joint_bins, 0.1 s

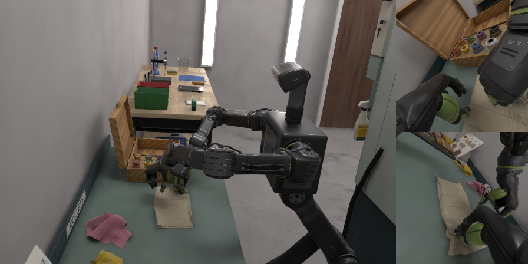R joints 77 47 -92 119 -123 44 -153, 438 -59 23, 8 8 -99, 59 80 11, 0, tips 14 41 125, 23 46 124, 6 53 125, -10 43 56, -22 42 51. L joints 100 22 -110 92 -103 40 -145, 534 -14 61, 1 0 -100, -71 70 -1, 32, tips 15 -23 124, 24 -70 126, 7 -70 125, -10 -40 66, -21 -40 60. Torso joints 397. Base. Camera 484 1285 792, -7 -93 -35, -100 5 7

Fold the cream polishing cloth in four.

122 134 131 133 117 121 135 0 128 128 128 128 128 128 128 128 128 128 128 128 128 128 128 128 128 128 128 128 128 128 85 128 128 128 128 128 128 128 128 128 128 128 128 128 128 128 128 128 128 128
